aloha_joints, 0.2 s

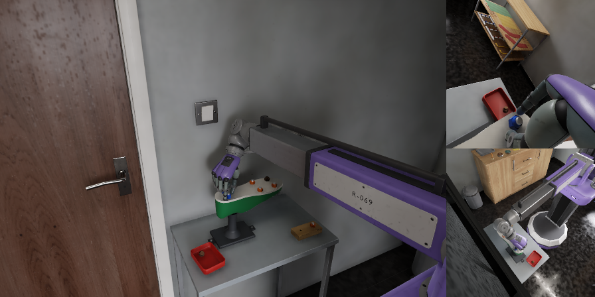R joints -2 86 242 33 -102 -114, 708 116 207, 1 0 -100, -48 88 -1, 11, tips 15 26 122, 15 69 123, 6 36 87, -9 32 78, -18 32 70. Torso joints 694. Base. Camera -53 488 755, 83 -39 -41, -43 -90 -2
[-0.034, 1.508, 0.242, 0.583, -1.778, -1.992, 0.12, 0.015, 0.026, 0.122, 0.015, 0.069, 0.123, 0.006, 0.036, 0.087, -0.009, 0.032, 0.078, -0.018, 0.032, 0.070, 0.694, 0.000, 0.000, 0.000]

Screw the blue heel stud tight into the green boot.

[-0.047, 1.508, 0.255, 0.552, -1.844, -2.088, 0.04, 0.015, 0.031, 0.122, 0.016, 0.063, 0.123, 0.006, 0.036, 0.086, -0.009, 0.032, 0.078, -0.018, 0.032, 0.070, 0.694, 0.000, 0.000, 0.000]
